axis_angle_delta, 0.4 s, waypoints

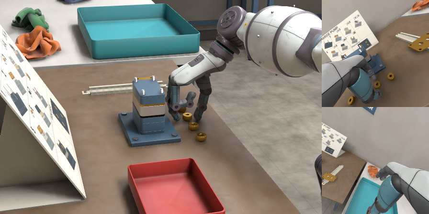R 545 -429 444, 0 0 -100, 100 0 0, 119, tips 21 -14 152, 30 130 154, 6 130 155. L 602 124 22, 1 1 -100, -99 -12 -1, 18, tips 21 -31 153, 23 -85 154, 8 -54 91. Camera 837 1342 585, -12 -91 -40, -99 13 1

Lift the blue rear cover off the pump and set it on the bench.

right position: 0.0 0.0 0.0; rotation: -0.21 0.96 0.19 0.2
left position: 0.0 0.0 1.2; rotation: -0.43 -0.43 0.79 0.7; thumb: 0.0 0.0 0.0; index: 0.0 0.1 0.0; middle: 0.0 0.0 0.2
